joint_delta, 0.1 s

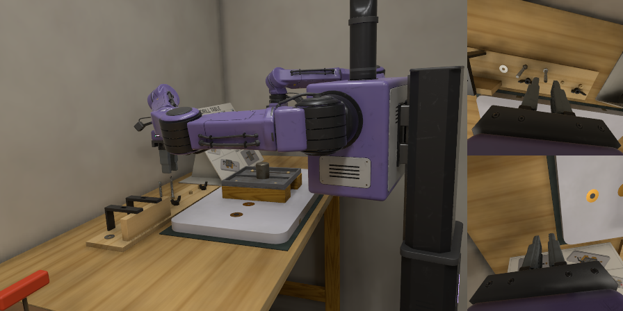R joints 142 73 45 107 -39 -111 56, 459 -381 145, 0 1 -100, -15 99 1, 17. L joints 87 18 103 65 -54 -125 -81, 604 94 109, 0 0 -100, 15 -99 0, 26. Torso joints 705. Base. Camera -186 945 363, 54 -82 -20, -84 -54 -6

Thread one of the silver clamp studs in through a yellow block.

L490501499502487511493500 B500500500
